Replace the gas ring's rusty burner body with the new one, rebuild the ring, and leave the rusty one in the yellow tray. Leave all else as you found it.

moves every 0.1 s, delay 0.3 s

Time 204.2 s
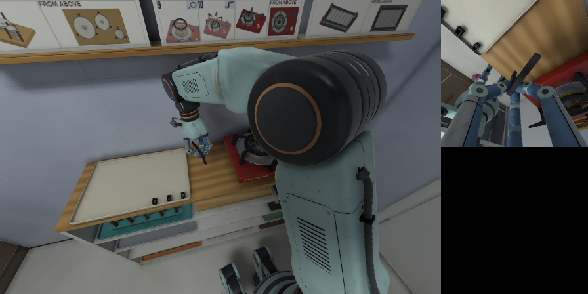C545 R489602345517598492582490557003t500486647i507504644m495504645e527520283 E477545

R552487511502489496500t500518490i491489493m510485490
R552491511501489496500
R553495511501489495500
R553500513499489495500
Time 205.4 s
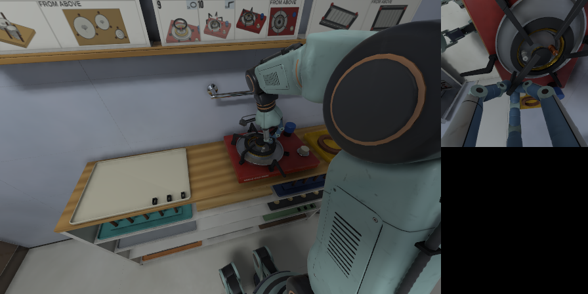C545 R558599361535593504543480588003t500486647i507504644m495504645e544513276 E477545

R526515509501494497500
R512508505
R503503502
hold
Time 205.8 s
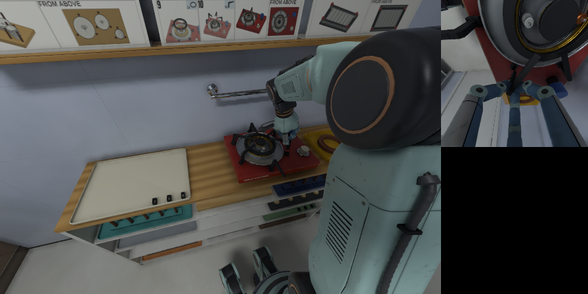C545 R576606366539592509530478593003t500485647i507504644m495504645e547515279 E477545

R500500500i494489494m508485491
hold
R499502499
R499504499501500501500
R499505499
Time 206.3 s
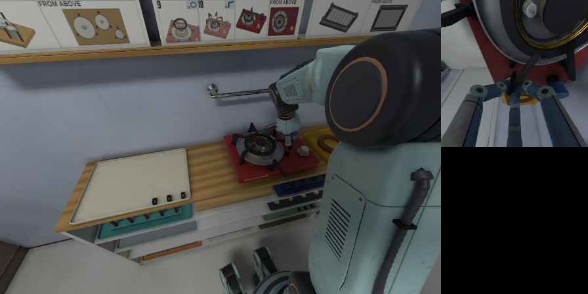C545 R578607366540591510528477593003t500485647i507503644m495504645e547515281 E477545

R499505498501499501500t499520488i495488494
R499505498
R499504499500500501500
R500503500
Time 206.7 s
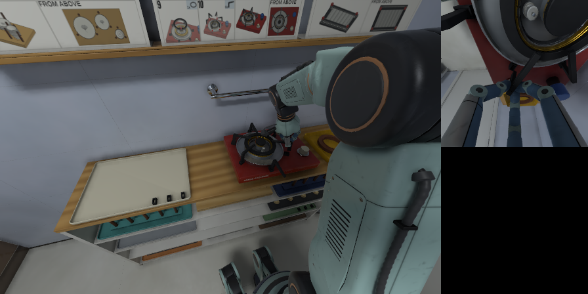C545 R578609366539591511529476593003t500485647i507503644m495504645e547515281 E477545

R500502501
R500502500
R500502500
R500502500
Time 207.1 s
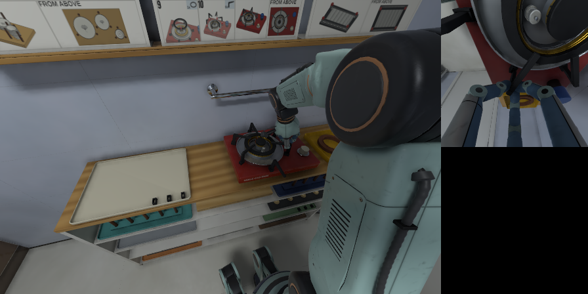C545 R578611366538592512528476593003t500485646i508503644m495504645e547515281 E477545

R500502500
R500500500
hold
hold
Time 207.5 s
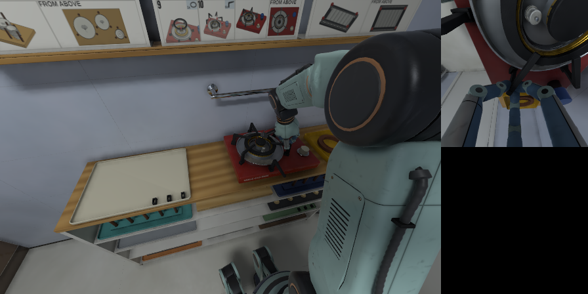C545 R578612366538592512528476593003t500485646i508503644m495504645e547515281 E477545

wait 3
R497500499499500501500
R494500498498500503500
R496501499496500505500
R500501501494500507500
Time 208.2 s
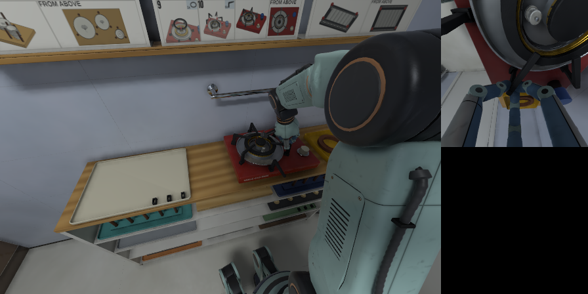C545 R578612366538592512528476593003t500485646i508503644m495504645e547515281 E477545

R503501504492500509500
R506501506491500510500
R508502506492500509500t500517491i484492489m516490488
R508502505494500507500
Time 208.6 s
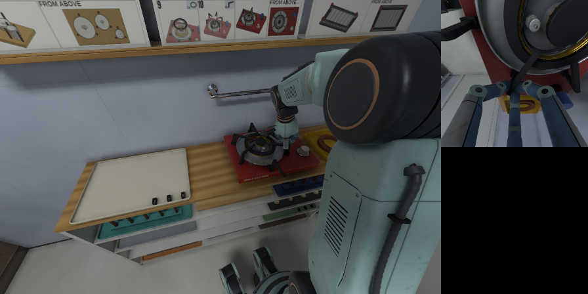C545 R576612366532594507530483594004t500485646i508503644m495504645e548516283 E477545

R505501504497500504500
hold
hold
hold
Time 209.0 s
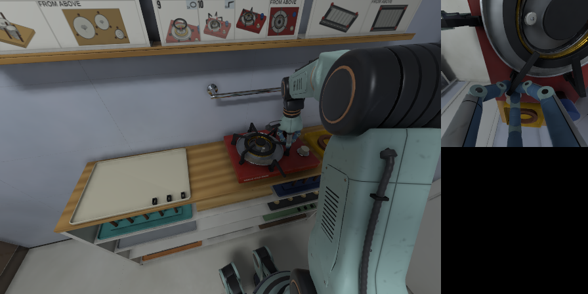C545 R579613367520598496531498595003t500486646i507504644m496504645e552520290 E477545

R500501500
R500503500
R501505500
R501505501t500513494i489493492m512492491
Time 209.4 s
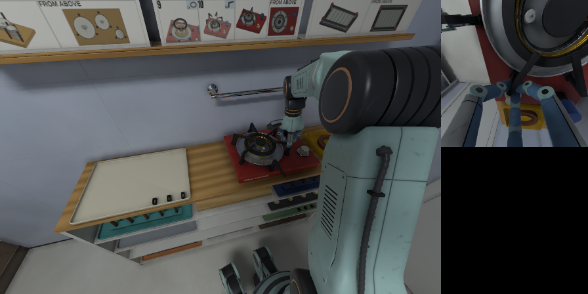C545 R579613368519598495531499595003t500486646i507504644m496504645e552521291 E477545

R501503501t500504498i496498497m504497497
Rt500499500i501500500m499500500
Rt500497500i502501500m497501500
Rt500495500i504502500m496502500
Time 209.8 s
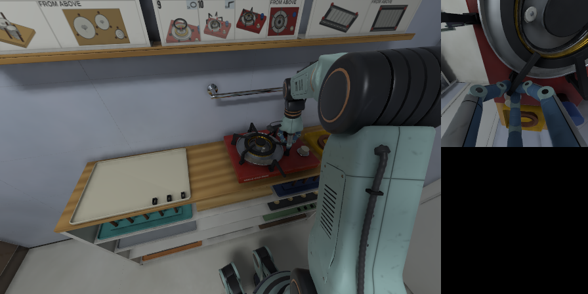C545 R580615368519598495531499595004t500485646i507504644m496505645e552521292 E477545

Rt500491500i509505501m488506501
Rt500493500i509505502m488506501
Rt500498500i508504502m491504501
Rm495502501
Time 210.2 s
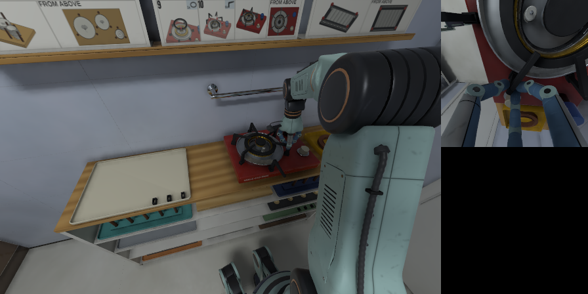C545 R580615368519598495531499595012t500481647i510506644m492507645e552521292 E477545

hold
R500498500
R497488501
R493477502500501500500
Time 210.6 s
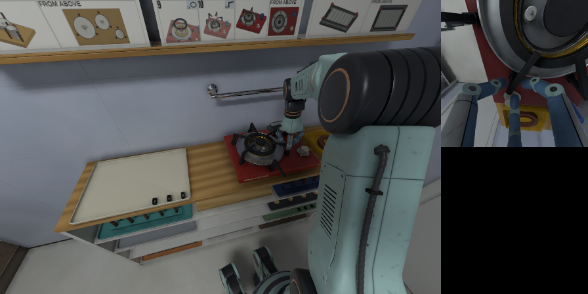C545 R580615368519598495531499595029t500477647i519511646m481512646e552521292 E477545

R489475499501506501500
R487480493502511502500
R488489488503514502500
R490497485503516502500
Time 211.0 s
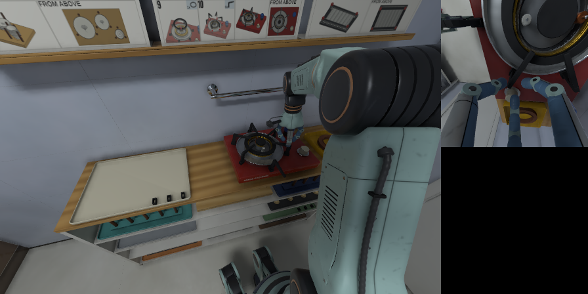C545 R578608369519598495533498595030t500477647i519511647m481512647e552520291 E477545

R491501484503518503500
R491501484503518503500
R491501483503518502500
R490501483502518502500
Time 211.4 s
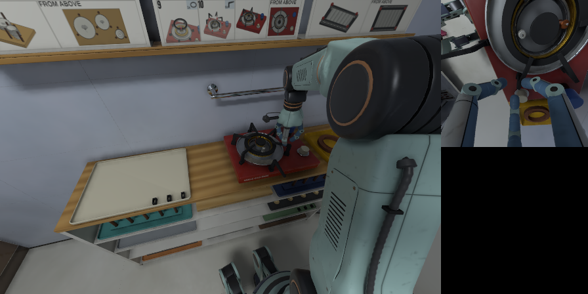C545 R573605363515599496553496585030t500477647i519511647m480512647e550517285 E477545

R491501484502517503500
R491501484502518503500
R491502483502518503500
R490502483502517503500
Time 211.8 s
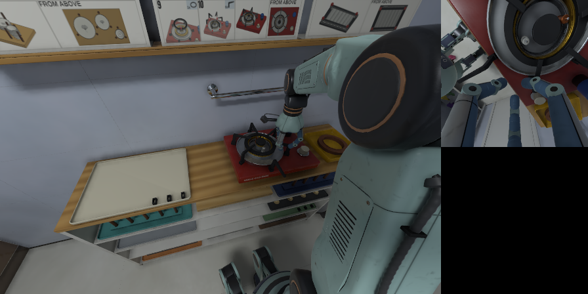C545 R568605356510599497574494568030t500477647i519511647m480512647e549514278 E477545

R490503483502518503500
R491504483501518503500
R491505485501517503500
R492505486501515503500
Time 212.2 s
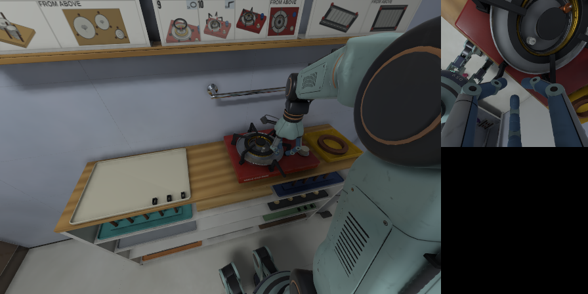C545 R564606349505600499589496545030t500477647i519511647m480512647e548511271 E477545

R495503491501509502500
hold
hold
hold
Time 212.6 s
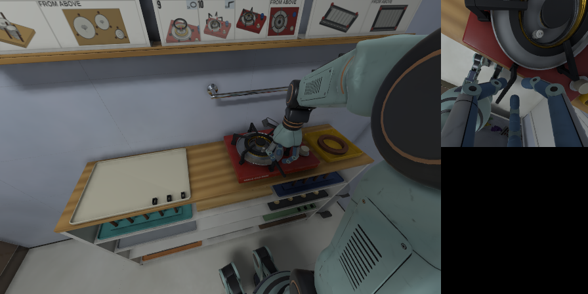C545 R560608343501600500597499523030t500477647i519511647m480512647e547509265 E477545

R501506501499500501500
R501513502499499501500
R501515502499499501500
R499513501t500505500i496498500m504497500
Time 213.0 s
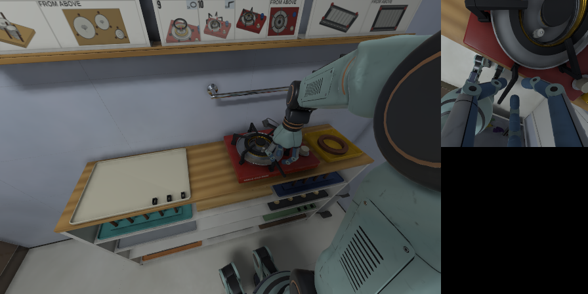C545 R560608343500600500598500522030t500477647i519511647m480512647e547509264 E477545

R499508500
R500504500t500505500i496497500m505497500
Rt500505500i496497500m505497500
Rt500505500i496497500m505497500
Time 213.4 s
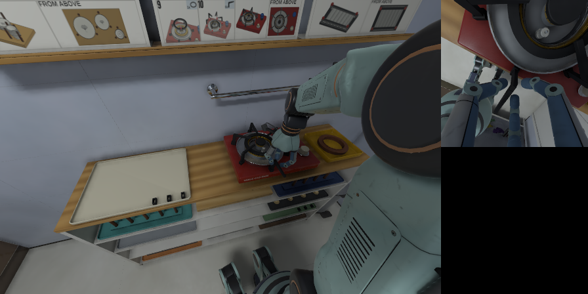C545 R560614343499600499597501523025t500479647i518510647m482511647e548510268 E477545

Rt500505500i495498500m505497500
Rt500501500i495498500m505497500
Rt500504498i496498498m504497498
Rt500510495i490493494m511493493
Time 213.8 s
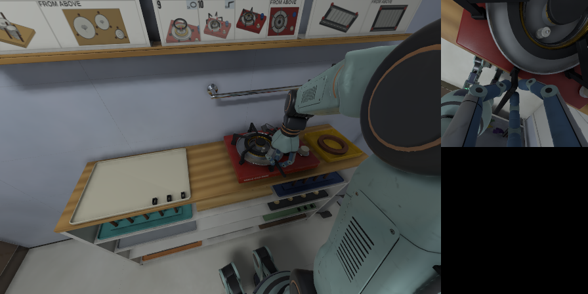C545 R560615343499600499597501523014t500485647i513507647m488507647e548510269 E477545

Rt500516492i485489489m516489488
Rt500517491i485489489m516488488
Rt500518490i487489490m513489490
Ri488489491m512489491
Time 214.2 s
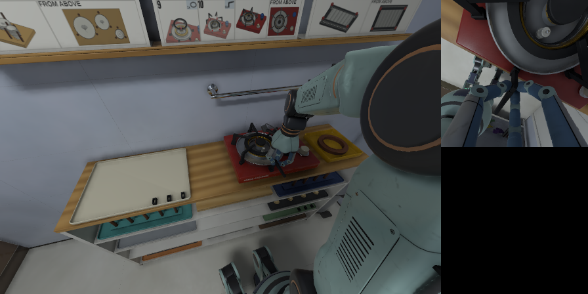C545 R560615343499600499597501523006t500486647i508506645m493506645e548510269 E477545

Rm512488491
Rt500517491i489488491
R500498500
R500493499m511487491
R500487499501500500500
R501483500i489487491
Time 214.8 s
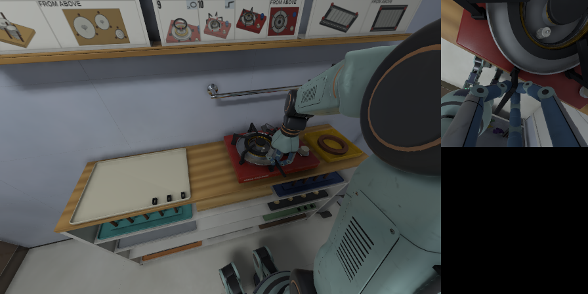C545 R560615343499600499597501523004t500487646i507505644m494505645e548510269 E477545

R500483501500497500500
R499488503500483498500t500518490i490487491m510487491
R497494506501467495500
R496496508501459494500
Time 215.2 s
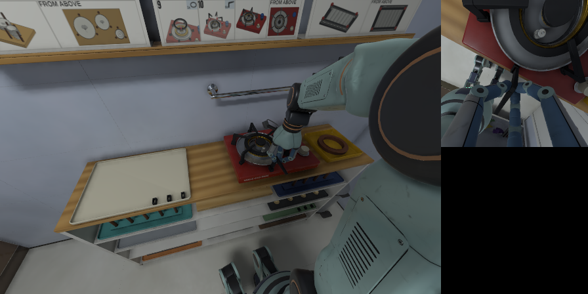C545 R560609343499600500597501523003t500486647i507505644m494505645e547510266 E477545

R496497508501458494500i491487492m509486491
R497497508501458494500
R497497507501459494500
R496497506501459494500
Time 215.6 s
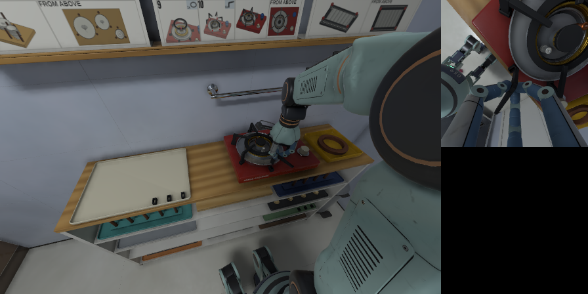C545 R559606346506600502575495566003t500486647i507505644m494505645e547509265 E477545

R496497505500458493500t500519489i492487492m508486492
R496498503499459493500
R495499502498458492500
R495500500498459492500i493487493m507486492
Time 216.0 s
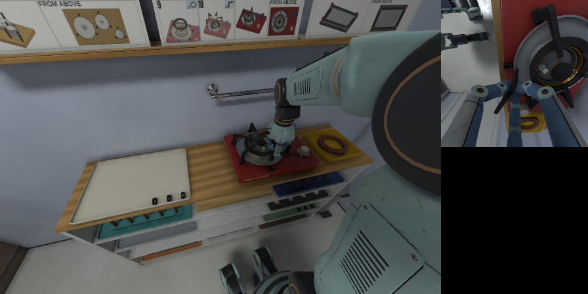C545 R558605349512599509521489597003t500486647i507504644m494504645e546509264 E477545

R494500498497459491500
R494501496497459490500
R493502495496460489500
R493503493495460488500t500520489i494487494m506486493
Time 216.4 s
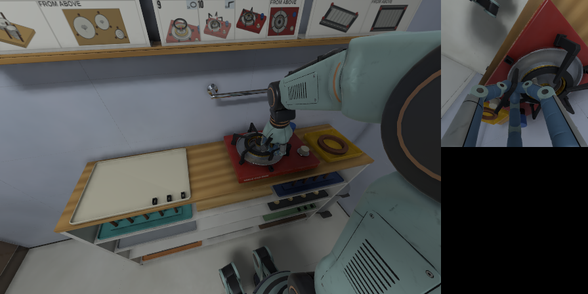C545 R556605350517597515459493591004t500486647i507504644m494504645e546509261 E477545

R493503492495460488500
R493504491495460487500
R493503491495460487500
R493503491495461488500
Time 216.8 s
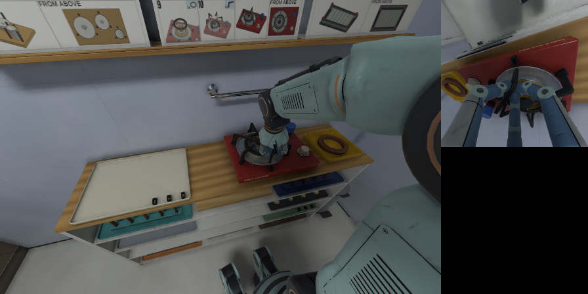C545 R553606347523595521415509551004t500486647i507504645m494504645e546508257 E477545

R493503492496463489500
R496502495498477493500
R499501498499492497500
hold
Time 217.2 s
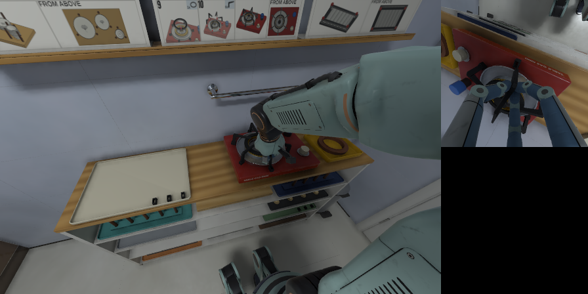C545 R550607344526592529404529494004t500486647i507504645m494504645e547507252 E477545

Rt500521488i495487493
hold
R502501501
R503502501501501501500
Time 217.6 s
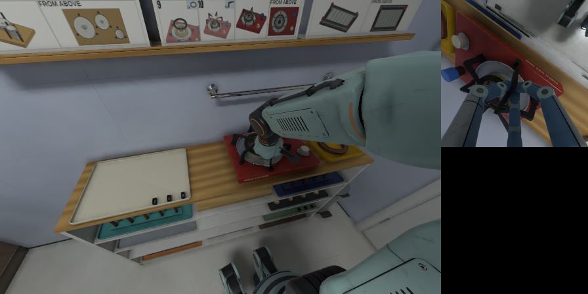C545 R550608343526591531408533481004t500486647i507504645m494504645e548507250 E477545

R504503501
R505503501
R505503501500501500500
R504503501501502500500
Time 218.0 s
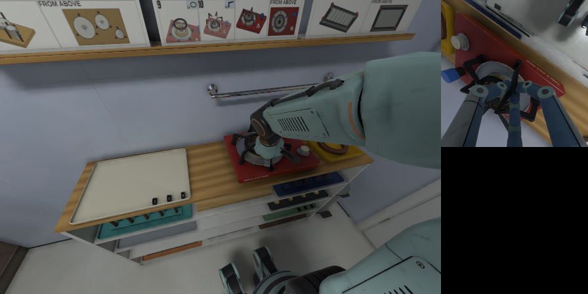C545 R550609343526591531407533482004t500486647i507504644m494504645e548507250 E477545

R504503501
R503503500500501500500
R502503500
R501502500
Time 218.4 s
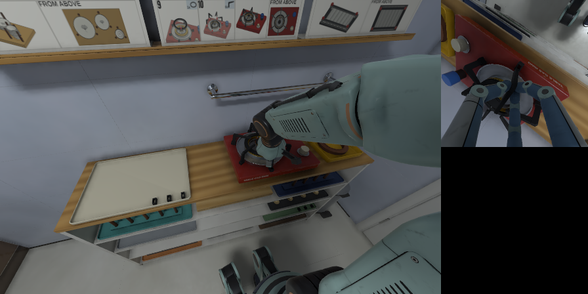C545 R552610344526591532407533483004t500486647i507504644m494504645e547507251 E477545

R500502500
R500502500
R500502500
R500502499
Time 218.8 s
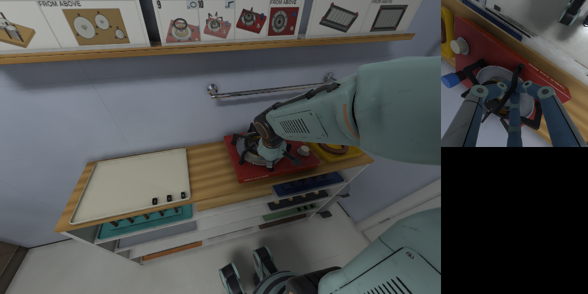C545 R553611344526591531407532484004t500486647i507504644m494504645e547507252 E477545

R500500500
hold
hold
hold
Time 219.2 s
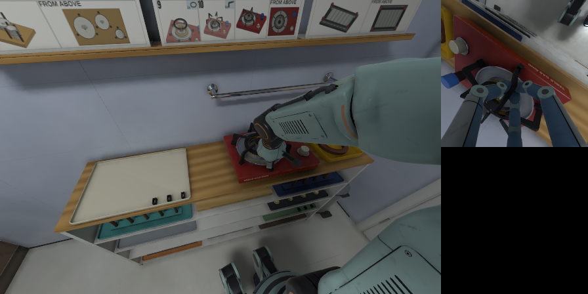C545 R553612344526591531407533484004t500486647i507504644m494504645e547507252 E477545

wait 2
R498500496499500502500
R497500494498500503500
R499500496495500505500
R501500500493500506500
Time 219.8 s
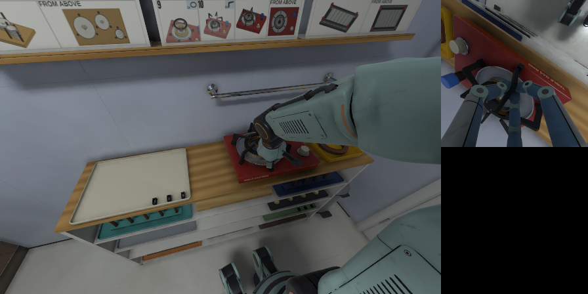C545 R553612344526591531407532484004t500486647i507504644m494504645e547507253 E477545

R504500504492500508500
R506500506491500510500
R506501508492500509500
R505502508494500506500
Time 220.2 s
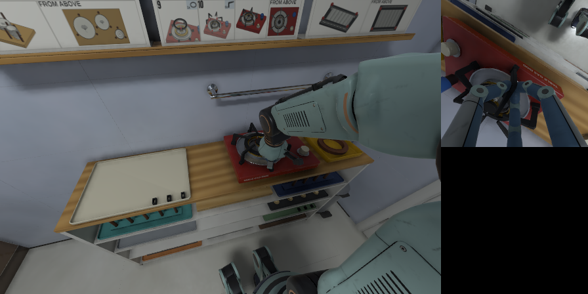C545 R553612343519595524405524482004t500486647i507504645m494504645e547507253 E477545

R503502504496500503500
R501500501
hold
hold
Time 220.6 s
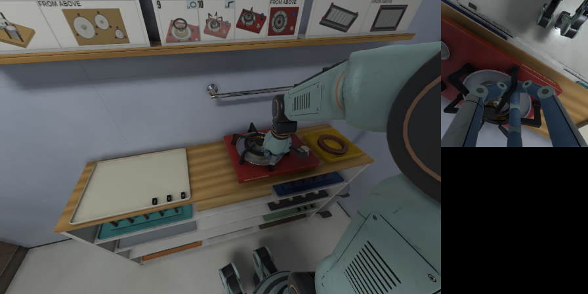C545 R555613345508599514403511480004t500486647i507504644m494504645e546508260 E477545

R500502501
R501504501
R501505501
R501505501t500516491i496491496m506493496
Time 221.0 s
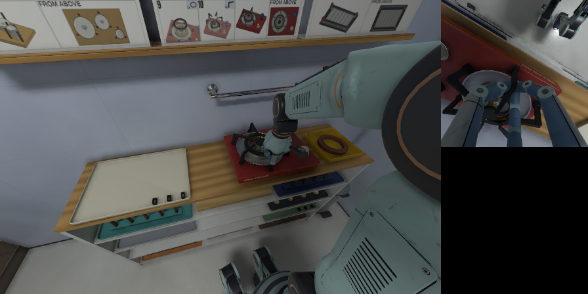C545 R555613345508599513403511480004t500486647i507504644m494504645e546509261 E477545

Rt500506498i499497499m501496499
Rt500499500i501500500m499500500
Rt500497500i503501500m497501500
Rt500496499i505502500m495502500
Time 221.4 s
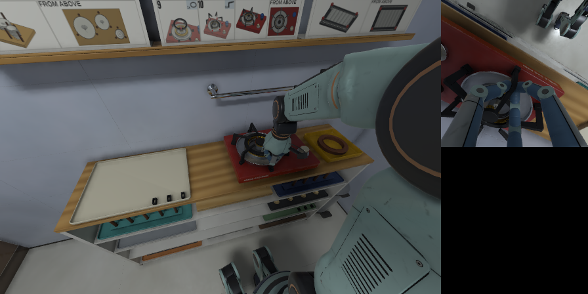C545 R556615346508599513403511480004t500486647i507504645m494505645e546509263 E477545

Rt500491499i511506501m487506501
hold
Rt500497500i507504501m492504501
R500498501i503502501
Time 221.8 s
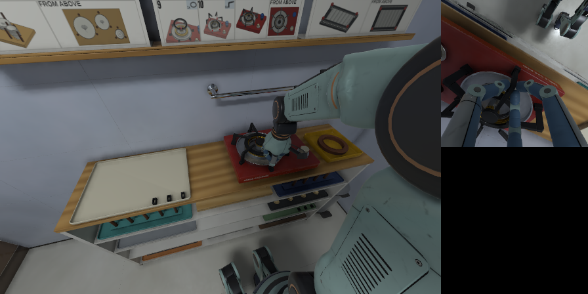C545 R556615346508599513403511480013t500481647i511506645m490506645e546509263 E477545

R501486503
R502473503500500501500t500494500i506504501m494504501
R508463497498500502500t500482500i516510500m484510500
R515459490495500503500t500477500i521512500m479512500
